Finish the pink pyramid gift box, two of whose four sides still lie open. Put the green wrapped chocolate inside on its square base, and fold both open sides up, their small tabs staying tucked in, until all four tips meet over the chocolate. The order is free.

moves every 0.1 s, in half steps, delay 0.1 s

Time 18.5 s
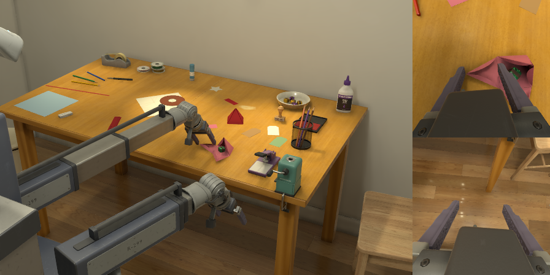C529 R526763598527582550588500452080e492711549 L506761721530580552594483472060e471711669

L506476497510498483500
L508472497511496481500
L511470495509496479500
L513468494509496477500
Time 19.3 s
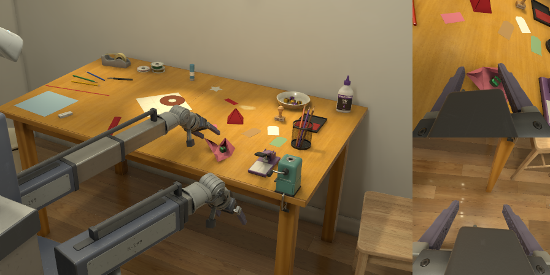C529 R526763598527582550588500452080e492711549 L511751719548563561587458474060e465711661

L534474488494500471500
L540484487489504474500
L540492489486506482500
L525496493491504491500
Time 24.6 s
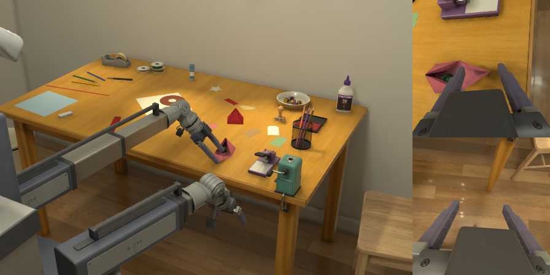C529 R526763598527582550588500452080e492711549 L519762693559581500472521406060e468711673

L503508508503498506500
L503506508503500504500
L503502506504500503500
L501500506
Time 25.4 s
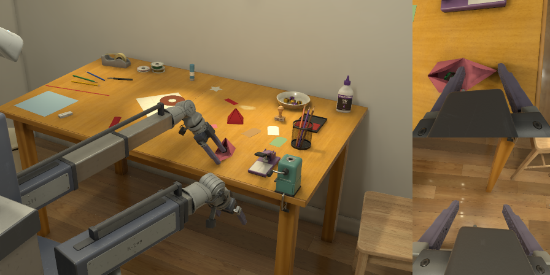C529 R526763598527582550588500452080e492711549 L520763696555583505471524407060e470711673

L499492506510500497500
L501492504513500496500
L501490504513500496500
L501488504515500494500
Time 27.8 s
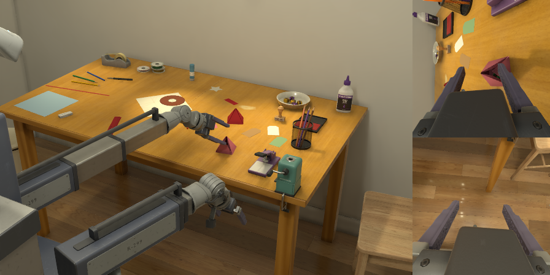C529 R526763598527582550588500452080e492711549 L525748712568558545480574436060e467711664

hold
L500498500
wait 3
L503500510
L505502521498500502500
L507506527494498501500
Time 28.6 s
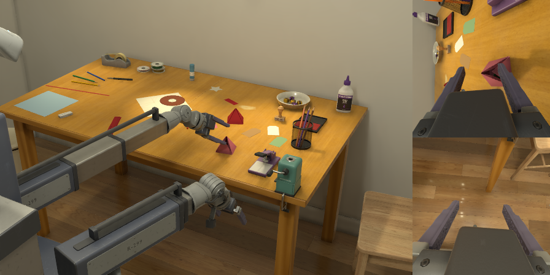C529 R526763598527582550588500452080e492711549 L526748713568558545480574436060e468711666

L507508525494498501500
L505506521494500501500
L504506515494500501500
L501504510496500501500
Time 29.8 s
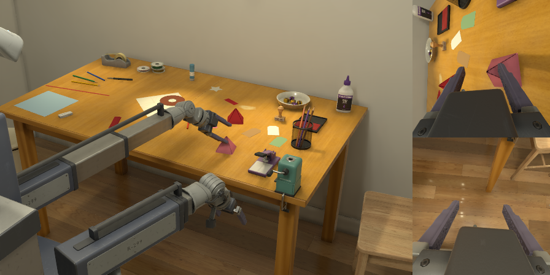C529 R526763598527582550588500452080e492711549 L527750717566562542479569431061e469711669

L476492424501500496500
L473490416503500496500
L475488416503500494500
L475488416503500494500
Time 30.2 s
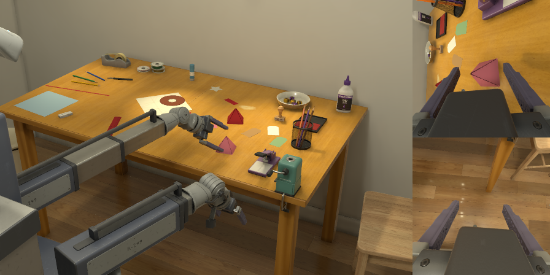C529 R526763598527582550588500452080e492711549 L522749702568560542480570432080e463711653

L476490422503500494500
L484492450
L494496481
hold
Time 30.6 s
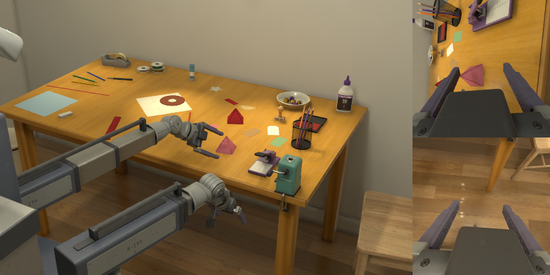C529 R526763598527582550588500452080e492711549 L518747689569558543483572433080e458711643

L500500500
hold
hold
hold
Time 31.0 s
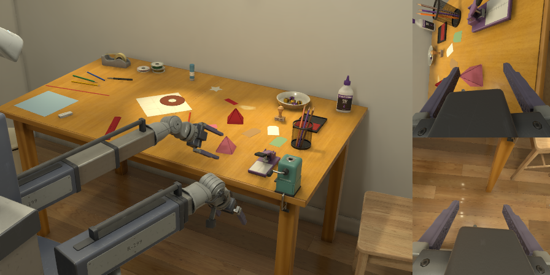C529 R526763598527582550588500452080e492711549 L518748689569558543482572433080e458711643

hold
hold
hold
hold
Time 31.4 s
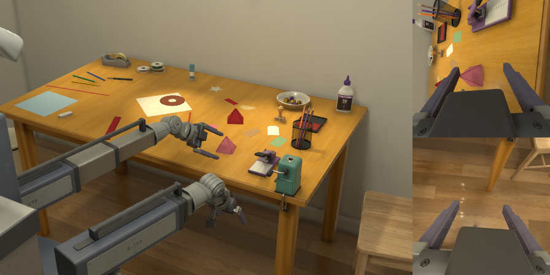C529 R526763598527582550588500452080e492711549 L518748689569558543482572432080e458711643

hold
hold
hold
hold
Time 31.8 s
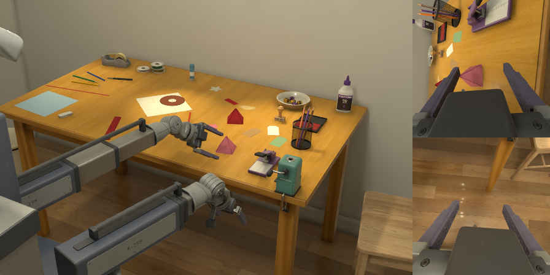C529 R526763598527582550588500452080e492711549 L518748689569558543482572432080e458711643

done
